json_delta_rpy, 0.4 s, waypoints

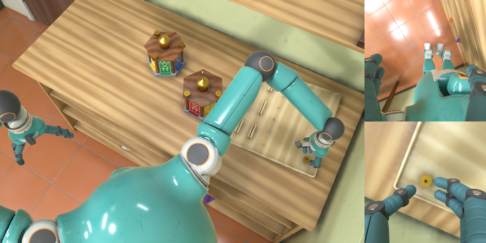R -29 -647 59, 0 -1 -100, 92 -40 0, 28, tips 0 -23 145, 12 22 146, -12 22 146. L 301 146 376, 0 0 -100, 0 -100 0, 126, tips 0 75 145, 12 -74 147, -12 -74 147. Base. Camera -225 -51 1257, 41 -19 -89, -47 -88 -3

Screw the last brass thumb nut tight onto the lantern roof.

{"right": {"position": {"x": -0.3, "y": 0.9, "z": -33.9}, "rotation": {"roll": -0.1, "pitch": 0.0, "yaw": 0.1}, "thumb": {"thumb_x": 0.0, "thumb_y": -0.1, "thumb_z": 0.0}, "index": {"index_x": 0.0, "index_y": -0.6, "index_z": -0.1}, "middle": {"middle_x": 0.0, "middle_y": -0.4, "middle_z": -0.1}}, "left": {"position": {"x": 0.0, "y": 0.1, "z": 0.2}}, "base": {"forward": -0.1, "left": 0.0, "turn_left": 0.0}}
